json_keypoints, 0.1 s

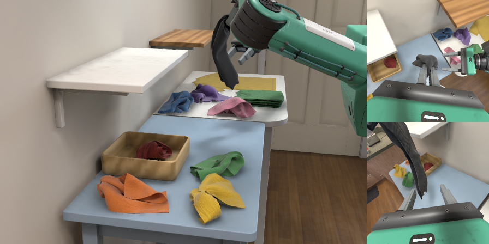R 516 -134 1064, 45 72 -53, 82 -57 -9, 64. L 518 -22 1207, 47 -34 -82, -59 -81 -1, 7. Base. Camera 376 1408 1328, 19 -93 -31, -98 -21 1
{"right": {"points": [462.1, -220.5, 1126.6, 481.8, -109.7, 1067.2, 550.4, -157.8, 1059.9]}, "left": {"points": [460.9, 18.3, 1305.2, 509.6, -33.1, 1207.3, 525.6, -10.9, 1207.5]}, "base": [0.0, 0.0, 0.000]}

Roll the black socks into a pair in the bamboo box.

{"right": {"points": [462.1, -220.4, 1126.7, 481.9, -109.7, 1067.2, 550.5, -157.8, 1060.0]}, "left": {"points": [460.3, 17.3, 1329.8, 512.9, -33.2, 1233.6, 527.7, -11.1, 1233.8]}}
